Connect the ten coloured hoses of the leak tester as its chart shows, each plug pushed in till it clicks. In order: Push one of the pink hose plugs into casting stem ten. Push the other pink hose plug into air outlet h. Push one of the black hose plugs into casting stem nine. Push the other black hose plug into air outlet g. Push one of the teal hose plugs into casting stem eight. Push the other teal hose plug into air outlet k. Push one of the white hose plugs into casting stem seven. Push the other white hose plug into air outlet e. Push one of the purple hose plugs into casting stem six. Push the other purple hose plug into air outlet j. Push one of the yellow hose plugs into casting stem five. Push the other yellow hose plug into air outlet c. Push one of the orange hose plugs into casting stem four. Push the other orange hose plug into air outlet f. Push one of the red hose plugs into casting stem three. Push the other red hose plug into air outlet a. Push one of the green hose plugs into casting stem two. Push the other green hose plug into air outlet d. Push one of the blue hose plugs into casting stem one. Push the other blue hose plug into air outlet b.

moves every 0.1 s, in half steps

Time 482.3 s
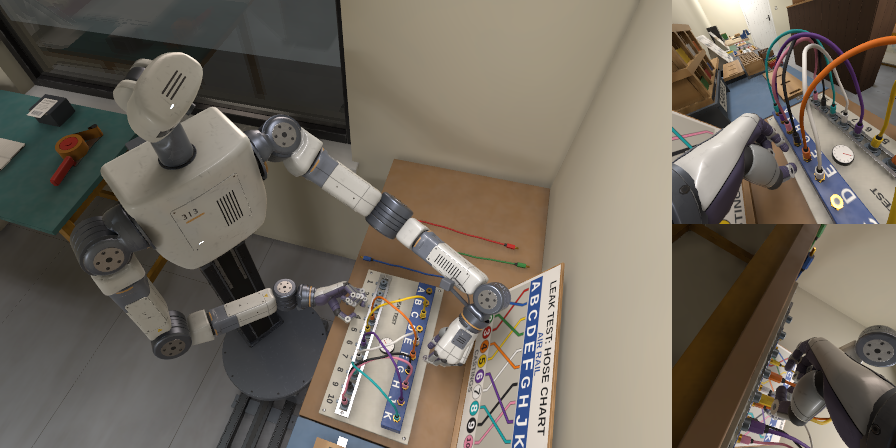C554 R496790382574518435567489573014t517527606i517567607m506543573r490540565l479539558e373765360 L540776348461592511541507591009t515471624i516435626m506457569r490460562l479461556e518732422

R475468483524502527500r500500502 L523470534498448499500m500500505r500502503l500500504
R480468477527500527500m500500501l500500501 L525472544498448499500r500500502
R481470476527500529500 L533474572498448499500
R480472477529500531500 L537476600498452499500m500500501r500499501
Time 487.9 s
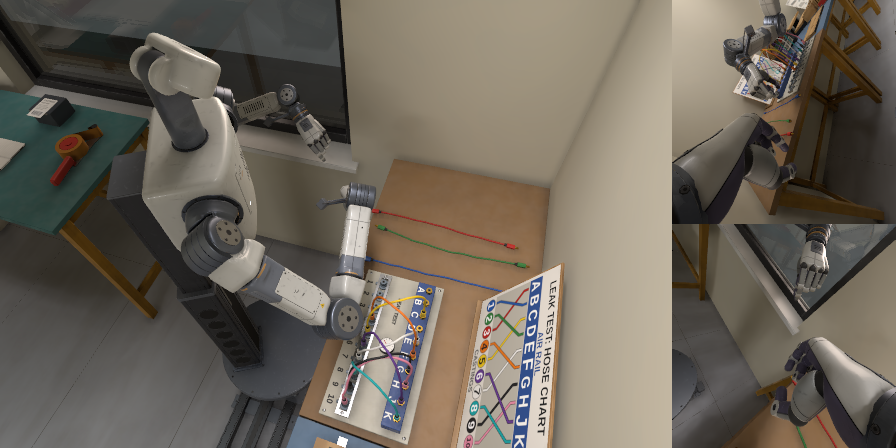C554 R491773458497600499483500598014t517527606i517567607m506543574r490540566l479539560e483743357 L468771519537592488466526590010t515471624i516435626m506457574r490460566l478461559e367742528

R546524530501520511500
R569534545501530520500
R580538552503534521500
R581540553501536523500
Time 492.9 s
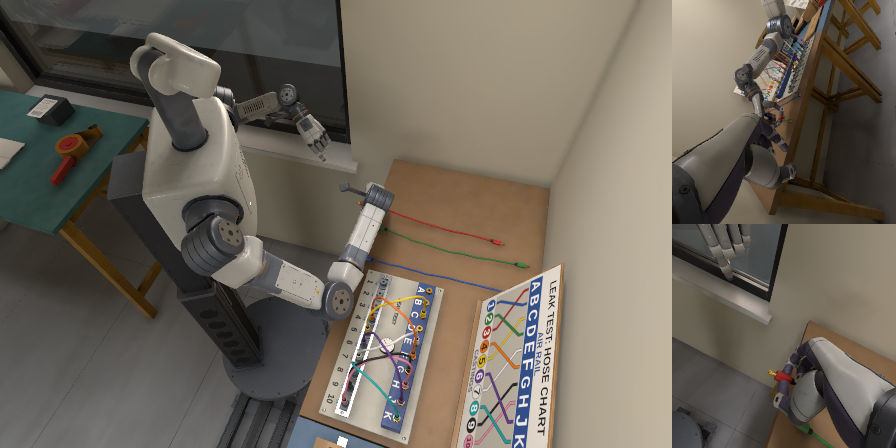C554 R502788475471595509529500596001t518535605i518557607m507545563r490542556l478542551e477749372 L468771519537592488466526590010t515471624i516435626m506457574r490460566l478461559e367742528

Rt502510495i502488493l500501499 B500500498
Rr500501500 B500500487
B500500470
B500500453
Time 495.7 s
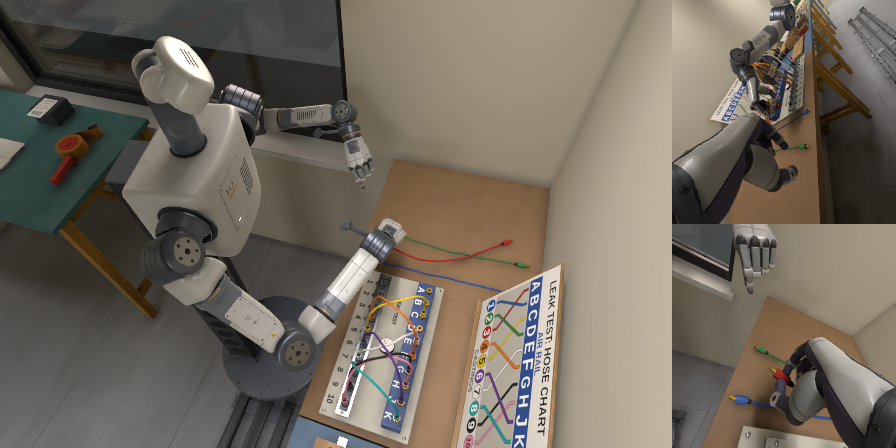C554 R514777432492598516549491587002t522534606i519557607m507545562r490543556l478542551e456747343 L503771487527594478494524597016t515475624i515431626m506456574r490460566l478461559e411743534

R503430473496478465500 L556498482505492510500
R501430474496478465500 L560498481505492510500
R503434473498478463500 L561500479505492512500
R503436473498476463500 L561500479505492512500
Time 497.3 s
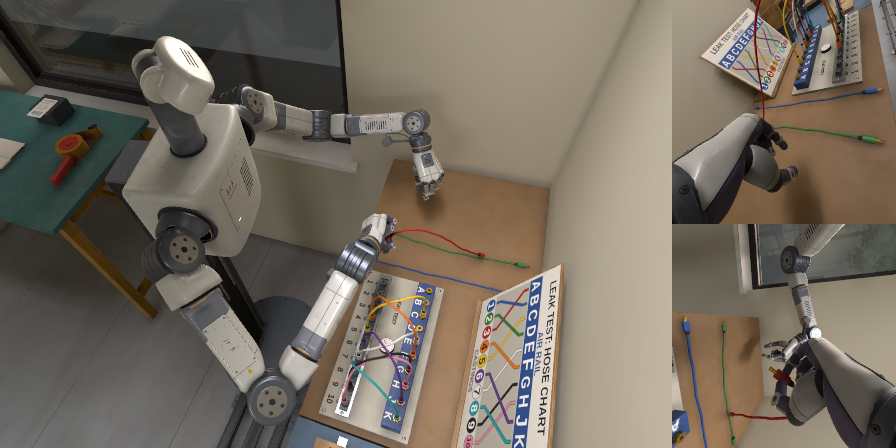C554 R520739411568567529474485595002t520534606i519557607m507545562r490543556l478542551e450731311 L549772472499600494468505595016t515475624i515431626m506456574r490460566l478461559e467741521

R505478470498476463500 L551500484503492508500
R507478471498478463500 L544500486503494508500
R505480473498480466500t500513493i503487492 L539500486503494508500
R506486476498482469500t499511494i502488493 L536500489503494505500
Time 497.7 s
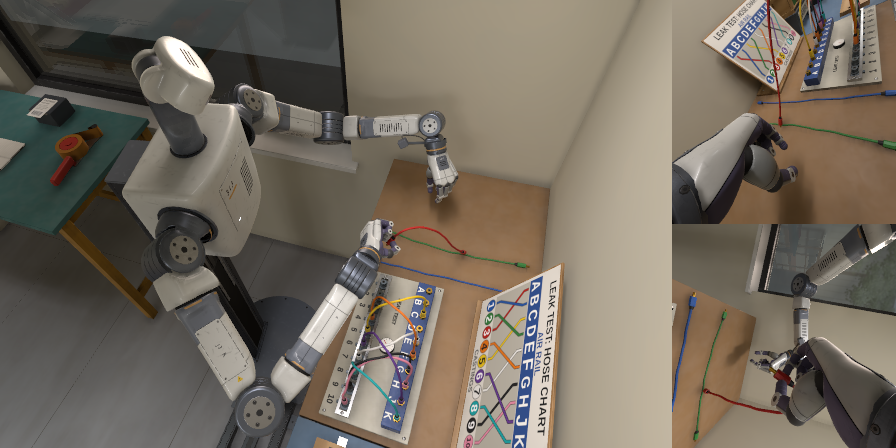C554 R521734406577550539457495590002t520534606i519557607m507545562r490543556l478542551e446728305 L558772470492600497463500593016t515475624i515431626m506456574r490460566l478461559e477738514

R504494477497482473500 L533500489503496505500
R505508483499486477500 L529500491502496504500
R502520486499490483500 L524498491502496504500
R502518491501494490500t504511495i494489492 L514500496
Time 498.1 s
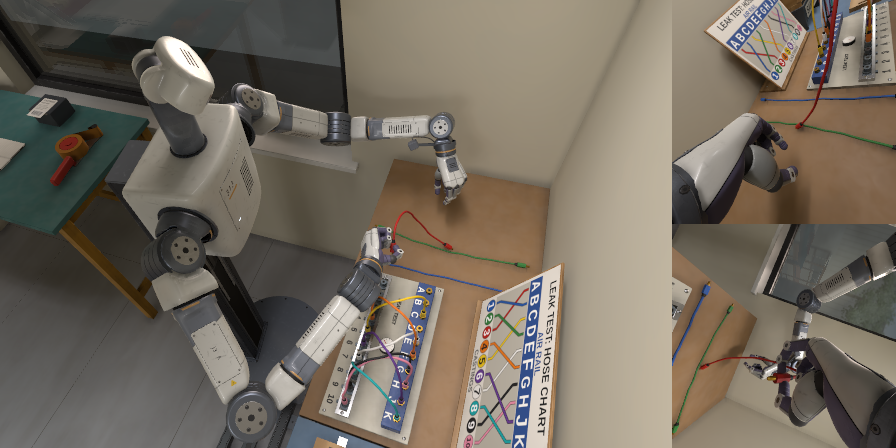C554 R522736402580539546450502586000t516535605i527555607m507545562r490543556l478542551e442728303 L563772468489599498461498592016t515475624i515431626m506456574r490460566l478461559e483735510

hold
L500500500
R499500502
hold
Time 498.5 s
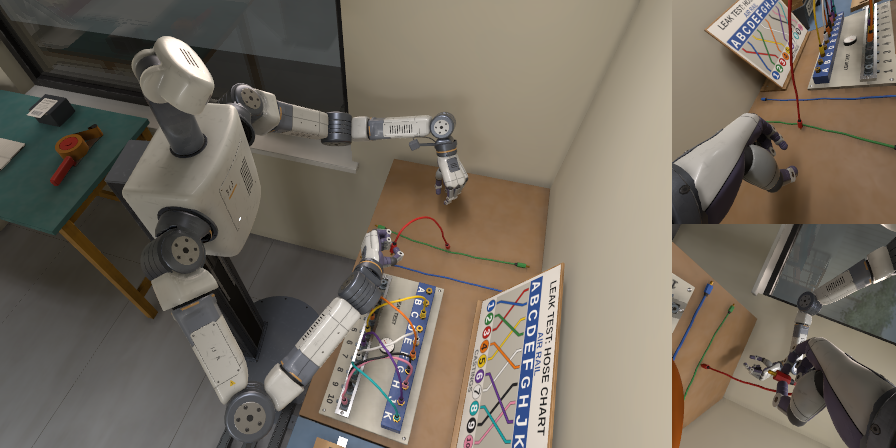C554 R522736402580538546449502586002t519534606i521557607m507545562r490543556l478542551e441729304 L563772468489599498461498592016t515475624i515431626m506456574r490460566l478461559e484734509

hold
hold
Rt503512494i500489493
hold
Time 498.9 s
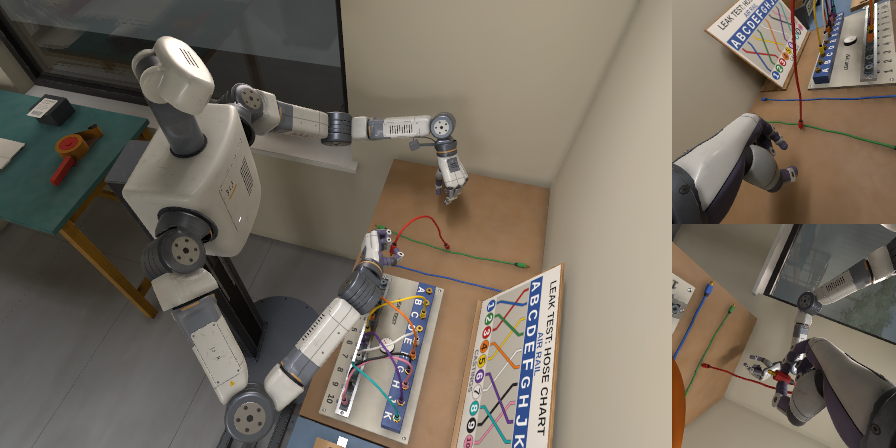C554 R522736402580539546449502586002t519534606i523556607m507545562r490543556l478542551e441729303 L563772468489599498461498592016t515475624i515431626m506456574r490460566l478461559e484734509

hold
Ri497488492
hold
hold
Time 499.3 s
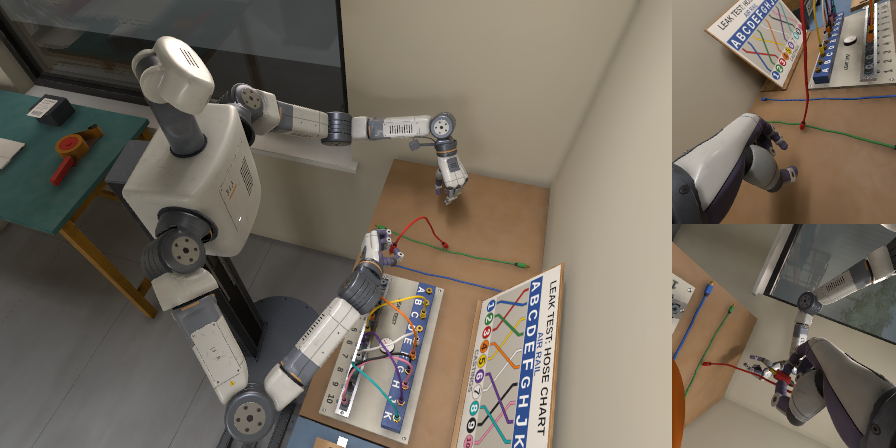C554 R522736402580539546449502586002t521534607i519556606m507545562r490543556l478542551e441729303 L563772468489599498461498592016t515475624i515431626m506456574r490460566l478461559e484734509

Rt502513493i501490495
hold
hold
hold
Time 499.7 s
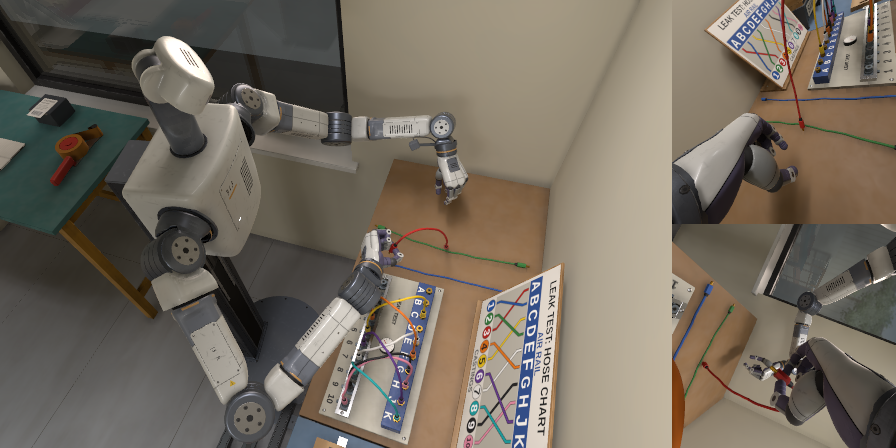C554 R522736402580539546449502586002t522534606i519557607m507545562r490543556l478542551e441729303 L563772468489599498461498592016t515475624i515431626m506456574r490460566l478461559e484734509

hold
hold
hold
hold
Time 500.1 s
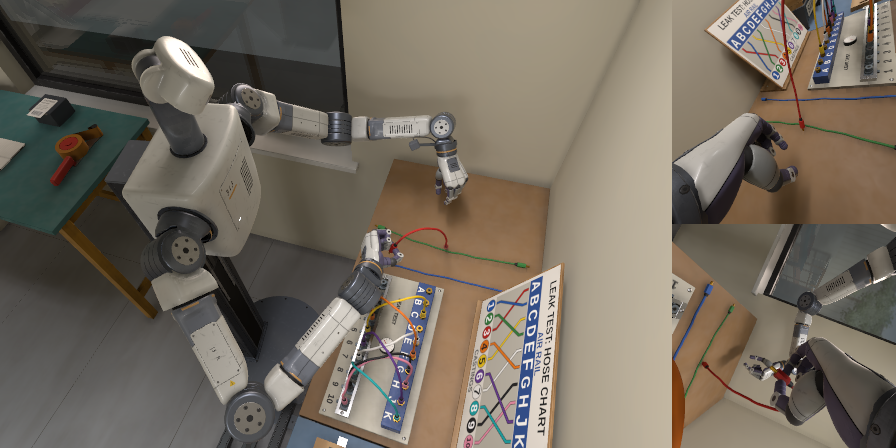C554 R522736402580539546449502586002t522534606i519557607m507545562r490543556l478542551e441729303 L563772468489599498461498592016t515475624i515431626m506456574r490460566l478461559e484734509

hold
hold
Rt499512493
L504504490503496500500
L511512467510486498500
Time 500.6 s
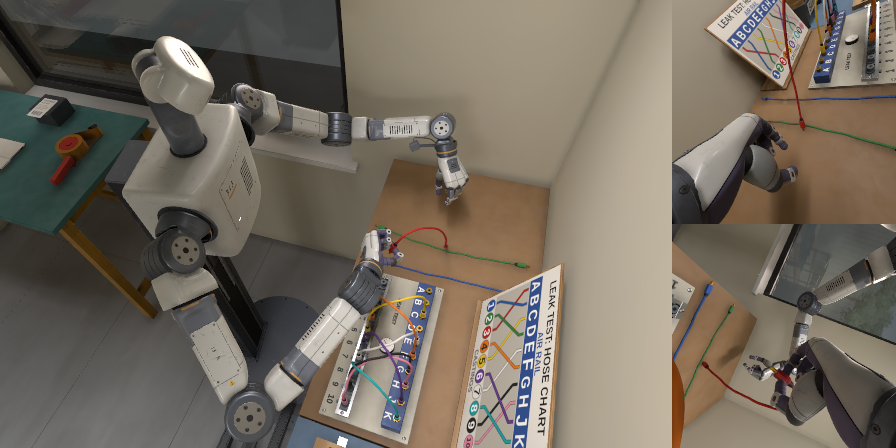C554 R522736402580539546449502586002t521534606i519557607m507545562r490543556l478542551e441729304 L563772468489599498460498592016t515475624i515431626m506456574r490460566l478461559e484735509

L519520442514478496500
L524524425518470495500
L525526420520468496500
L525526420521466494500
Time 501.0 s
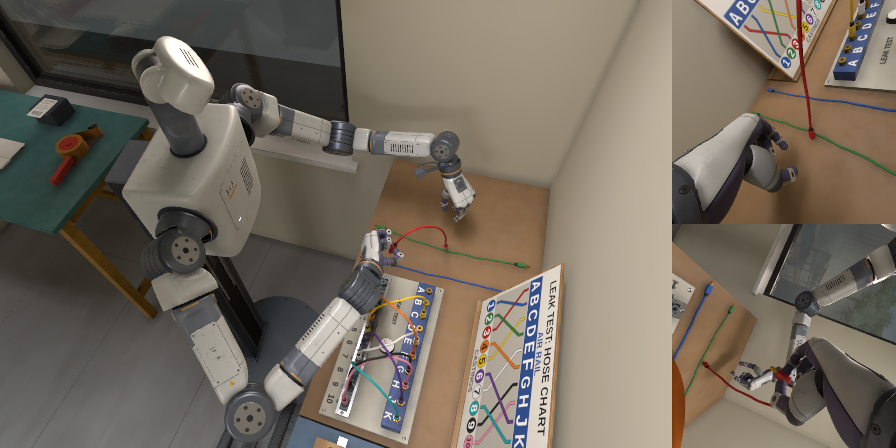C554 R522736402580539546449502586002t521534606i519557607m507545562r490543556l478542551e441729303 L568777453491599509442488580016t515475624i515431626m506456574r490460566l478461559e486737501

L518532431518472495500
L506546444512478495500
L496558459508486497500
L486562474
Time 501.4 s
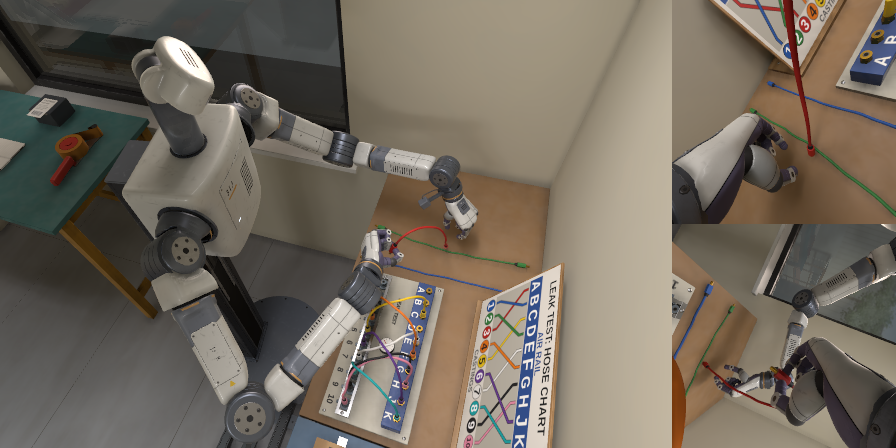C554 R522736402580539546449502586002t521534606i519557607m507545562r490543556l478542551e441729304 L569786443492598516431483571016t515475624i515431626m506456574r490460566l478461559e487739492

L482556481
L479546481
L482532478
Rt498512494i502489494 L485522481
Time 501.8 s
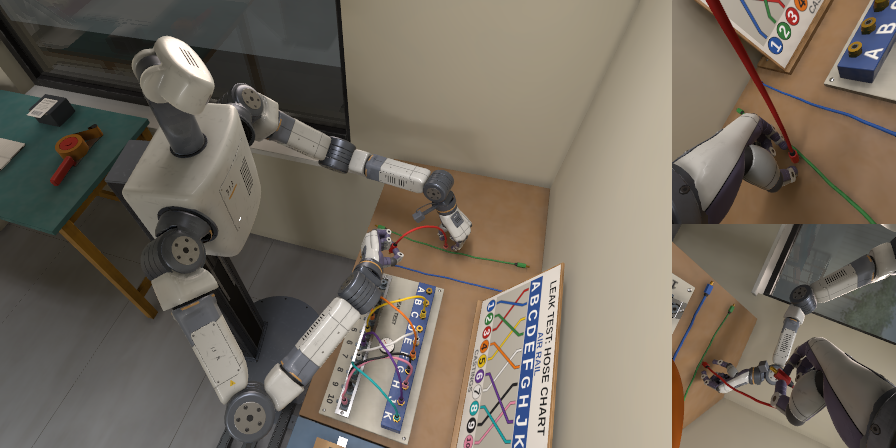C554 R522736402580539546449502586002t521534606i519557607m507545562r490543556l478542551e441729304 L566794439492598516431483571016t515475624i515431626m506456574r490460566l478461559e483743490

L489514488
hold
hold
hold
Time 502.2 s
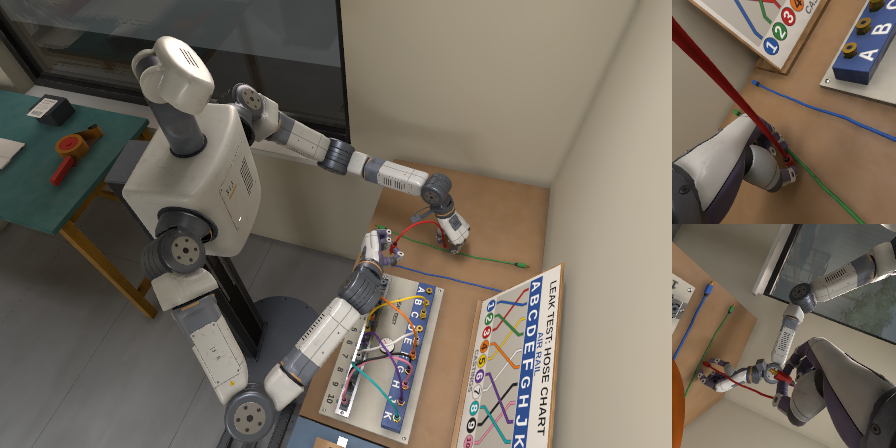C554 R522736402580539546449502586002t519534606i519557608m507545562r490543556l478542551e441729303 L565796438492598516431483571016t515475624i515431626m506456574r490460566l478461559e483744489

hold
hold
hold
hold
hold
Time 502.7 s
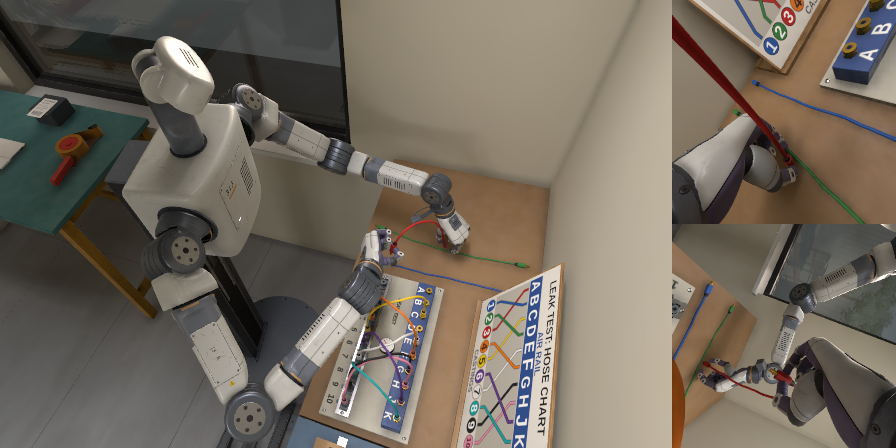C554 R522736402580539546449502586002t518534606i519557608m507545562r490543556l478542551e441729303 L565796438492598516431483571016t515475624i515431626m506456574r490460566l478461559e483744489

hold
L497500503494500495500
L496500505489502491500
L493498508488504489500
L496496507489504491500
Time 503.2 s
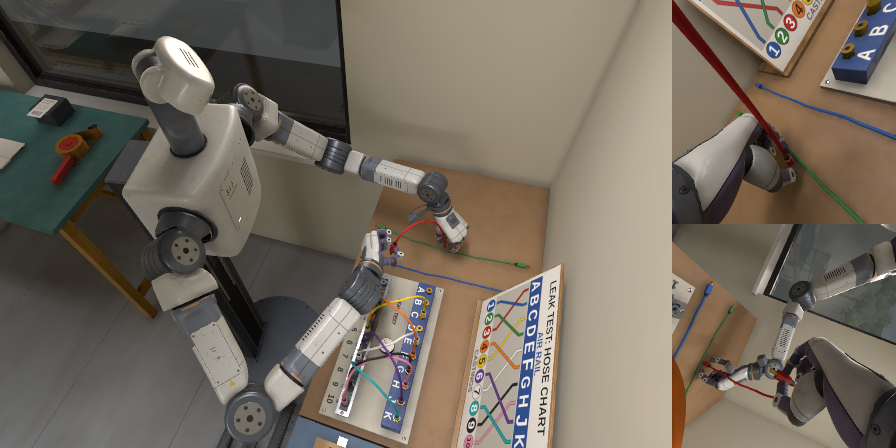C554 R522736402580539546449502586002t518534606i519557608m507545562r490543556l478542551e441729303 L564796439497599511431490572016t515475624i515431626m506456574r490460566l478461559e480745492

L498498506491502492500
L497500503493500496500
hold
L500500500498500499500
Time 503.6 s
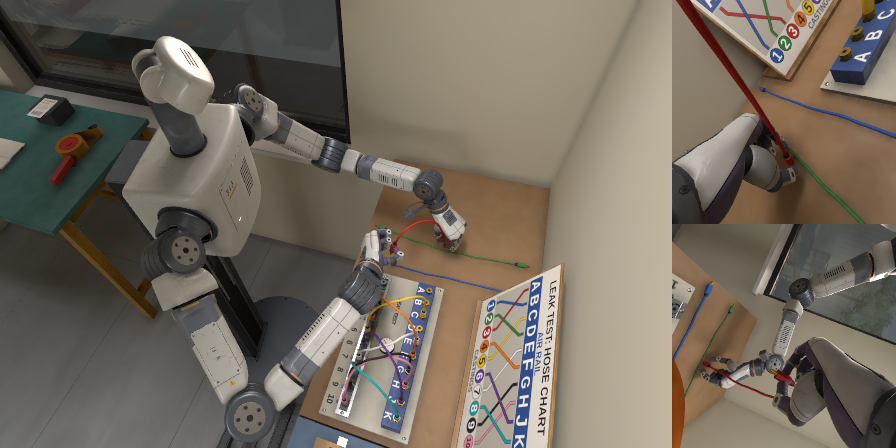C554 R522736402580539546449502586002t518534606i519557608m507545562r490543556l478542551e441729303 L564795439500600506432496573016t515475624i515431626m506456574r490460566l478461559e477747495

hold
hold
hold
Lt500494500i500506500
hold
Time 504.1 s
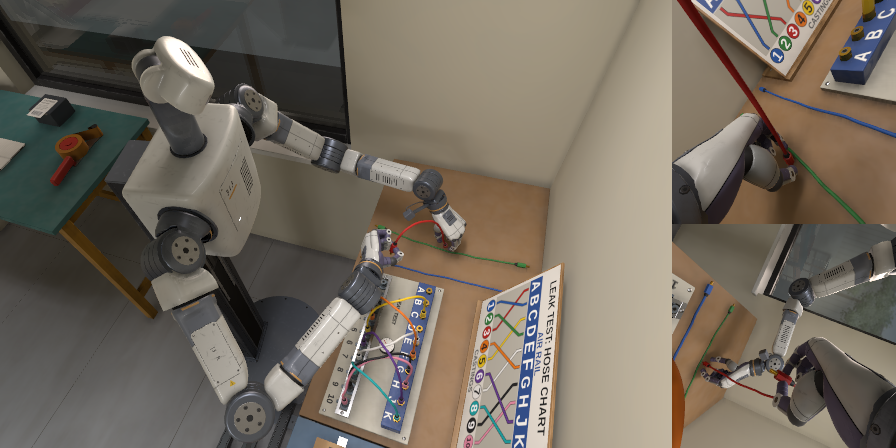C554 R522736402580539546449502586002t518534606i519557608m507545562r490543556l478542551e441729304 L564795439501600506432496573012t515473624i515434626m506456574r490460566l478461559e477747495

Li501506500
Lt500496500i501507500
Lt500496500i501506500
Lt500496500i501506500
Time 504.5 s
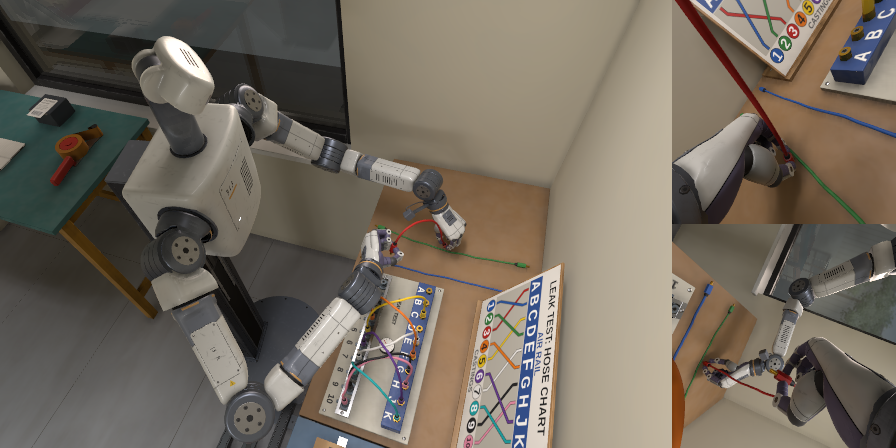C554 R522736402580539546449502586002t518534606i519557608m507545562r490543556l478542551e441729303 L564795439501600506432496573004t515468625i516441626m506456574r490460566l478461559e477747495

Li500505500
Lt500493498i501509497m500500499r500500499
Lt501486495i502515494m500500497r500500497l501500498
Lt502479492i504520491
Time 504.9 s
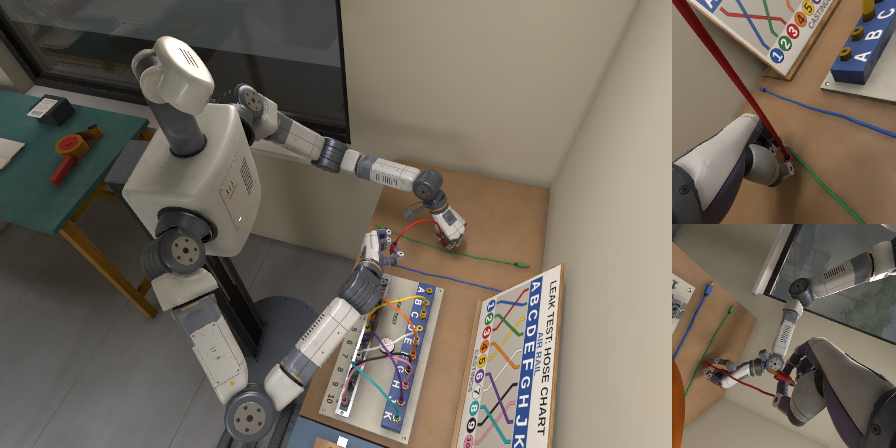C554 R522736402580539546449502586002t518534606i519557608m507545562r490543556l478542551e441729303 L564795439501600506432496573002t515467624i516443626m506456572r490460564l479461558e477747495

Lm500500497r500500497l501499497
Li502520491m500500497r500500497
Lt504481493m500500497r500500497l500500498
Lt507481494i496520491m500500497r500500497l500500498
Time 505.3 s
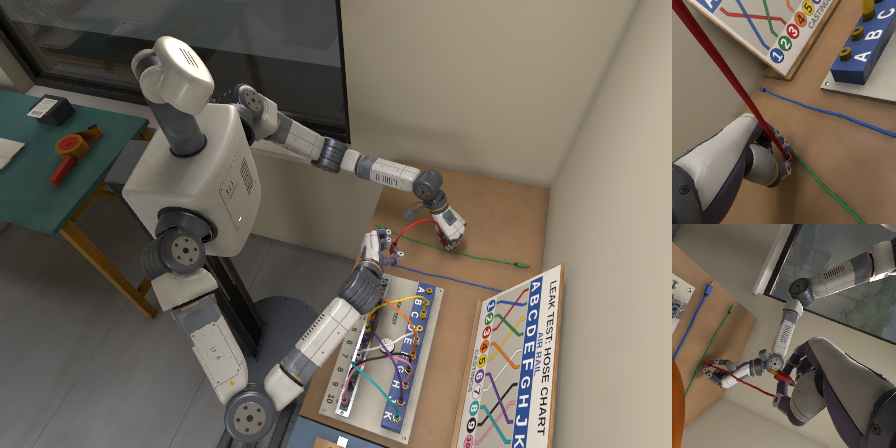C554 R522736402580539546449502586002t518534606i519557608m507545562r490543556l478542551e441729303 L564795439501600506432496573000t511465623i520444626m506456569r490460561l479460556e477747495

Lt509481493i500520491m500500497r500500497l500500498
hold
Lt509481493m500500497r500499498l500499498
Lt506479493i504519492m500500497l500499498
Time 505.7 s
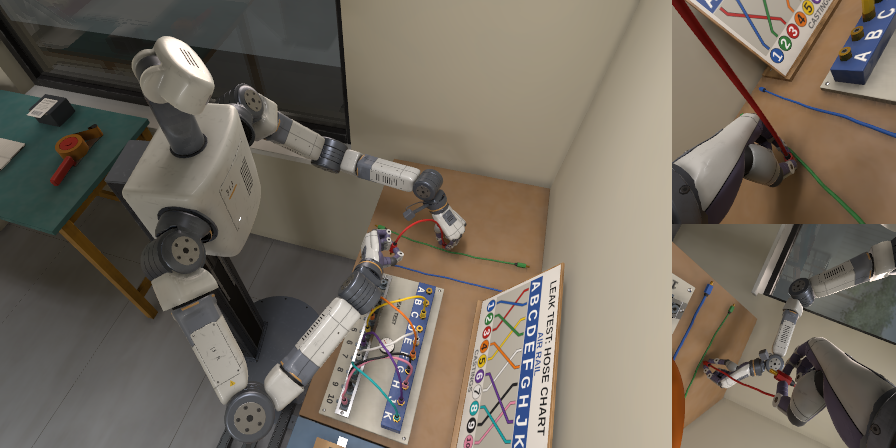C554 R522736402580539546449502586002t518534606i519557608m507545562r490543556l478542551e441729303 L564795439501600506432496573001t519467624i516444625m506456565r491460558l479459553e477747495

hold
R499506502498504499500 L500490500t500479493m500499498r499499499l500499498
R496516505500508497500 L500470500i498521491
R492528509500514497500 L497444497499502502500
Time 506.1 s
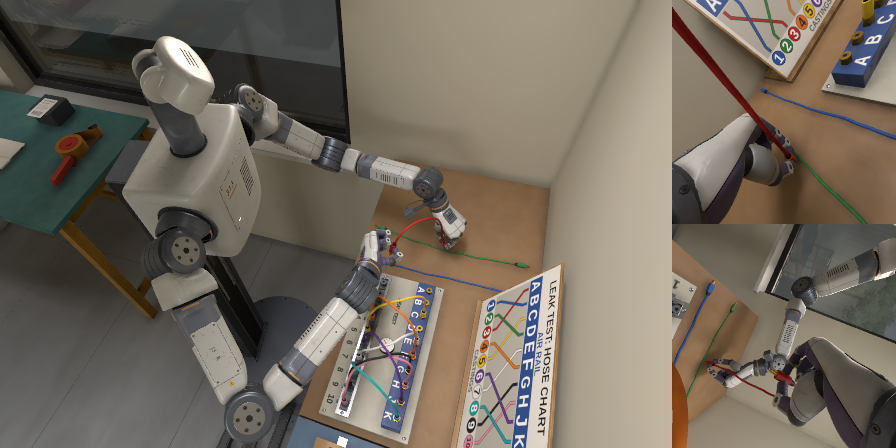C554 R522738403582538543452503588002t518534606i519557608m507545562r490543556l478542551e440729303 L564792439501600506432496573001t515466624i521443626m506455563r490459557l478458551e477747495

R487538512503520497500 L494420492493504505500t505480492r500499499
R482546514502524494500 L485408484485510511500
R480552517504528493500 L474406472478516518500
R481554518505528491500 L468420464473520522500
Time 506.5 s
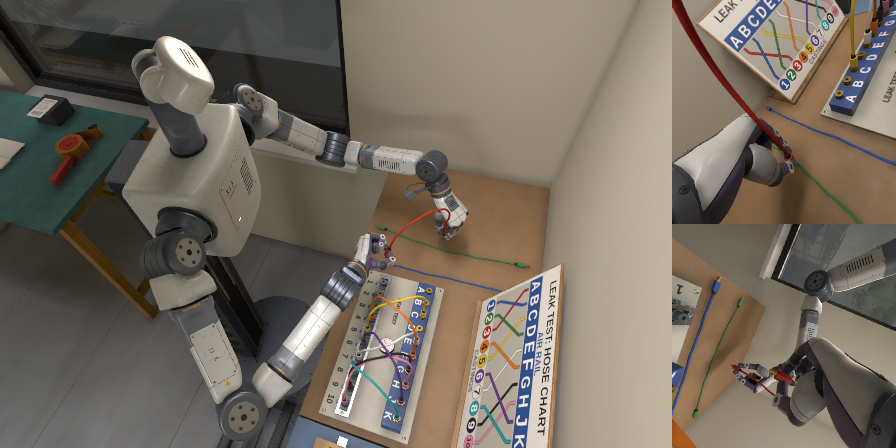C554 R519747405589534530467503594002t518534606i519557608m507545562r490543556l478542551e434736306 L560775435493600496438499578001t517466624i518443626m506455563r490458556l478458551e480743497

R483552517504528493500t501513493i503487493 L468446461472520523500
R484548515504526493500t501512493i502488493 L469468462473520522500
R485544514502526494500t501513493i503487492 L471478466476518521500
R488540511502522494500t501516491i502485490 L476482473480514517500
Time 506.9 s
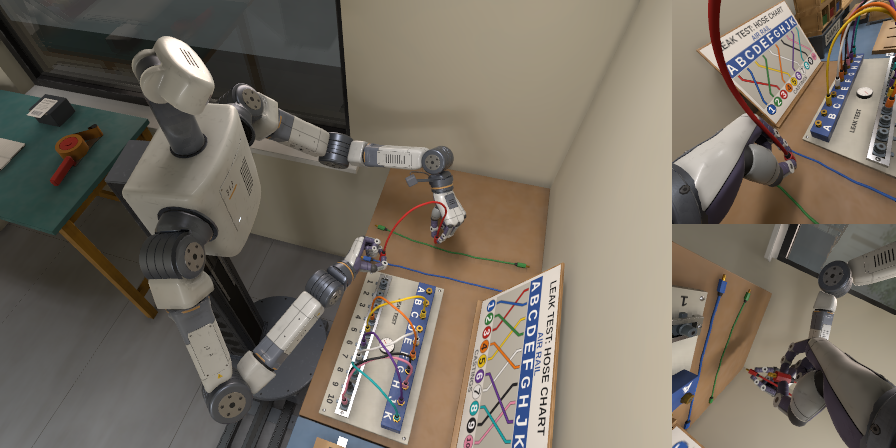C554 R516756407594530515484501599002t517535605i521557608m507545562r490543556l478542551e421751317 L553768428478596480448505585001t517466624i518443626m506455563r490458556l478458551e483742494

R489534509501520496500t502513493i498487491 L479486476482512514500
R493526508501514496500t502511494i501488493 L486490482488510511500
R496514505t503511494 L492494491492506506500
R499504502500504500500
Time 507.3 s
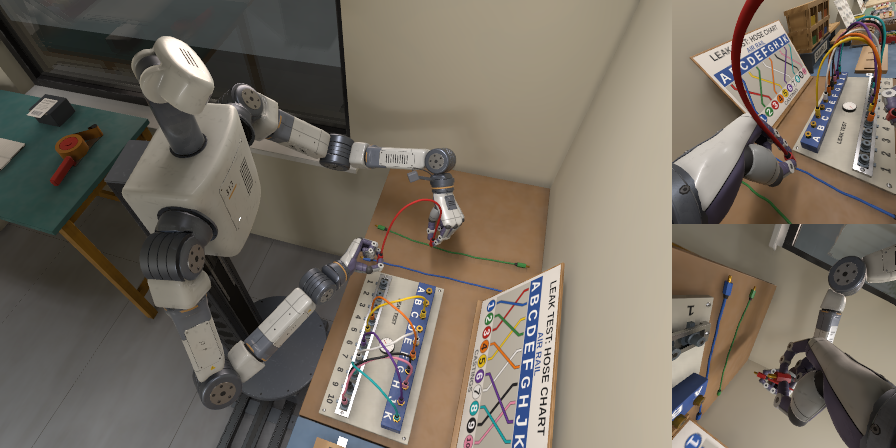C554 R515760408596527508492500600001t517535605i525556608m507545562r490543556l478542551e412757327 L551766425471592475452509587001t517466624i518443626m506455563r490458556l478458551e484742492

R500500500
Ri496488492
hold
hold
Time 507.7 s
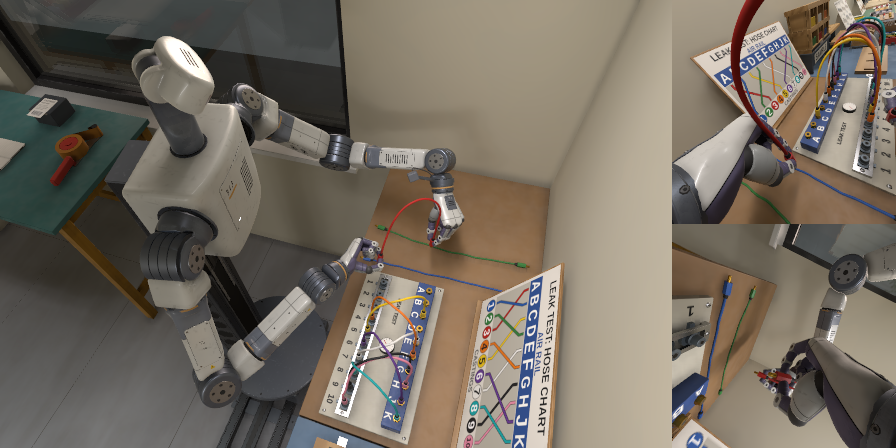C554 R515760408596528507493500600002t518535605i522557608m507545562r490543556l478542551e411758328 L551766424471592474452509587001t517466624i518443626m506455563r490458556l478458551e483742492

hold
R500500497
hold
Rt503511494
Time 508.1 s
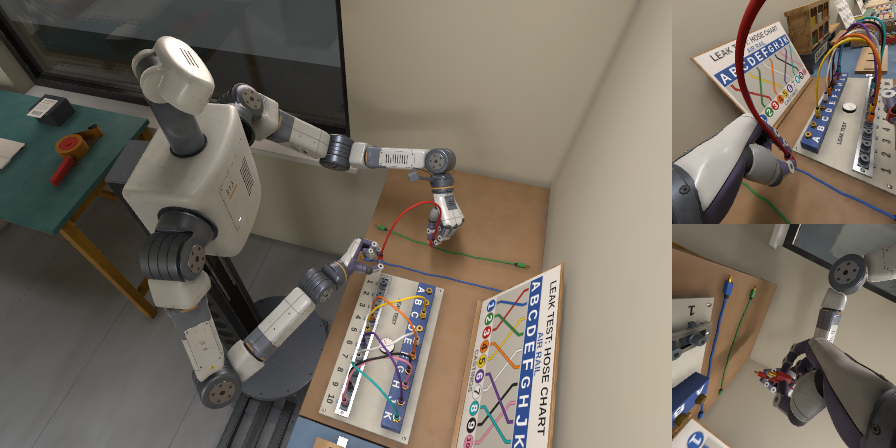C554 R515760408596528507493500600002t518535605i522557608m507545562r490543556l478542551e411758327 L551766424471592474452509587001t517466624i518443626m506455563r490458556l478458551e483742492

hold
hold
Lt504481493r500499500
B500500493
